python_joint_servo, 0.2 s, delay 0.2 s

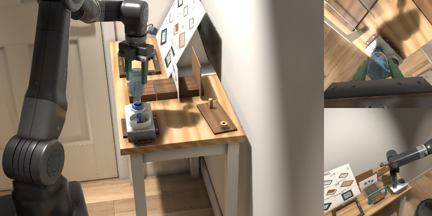R joints -55 41 70 1 76 -167, 419 410 161, -8 -8 -99, 67 -75 1, 51. Torso joints 420. Base. Camera 114 -1154 989, 21 83 -51, 96 -27 -5
arm.servo_j([-0.964, 0.713, 1.213, 0.020, 1.320, -2.913])
arm.gripper.move(0.051)
torso.move(0.420)
base.move(0.000, 0.000, 0.000)

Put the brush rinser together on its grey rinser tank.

arm.servo_j([-0.960, 0.715, 1.221, 0.028, 1.303, -2.928])
arm.gripper.move(0.040)
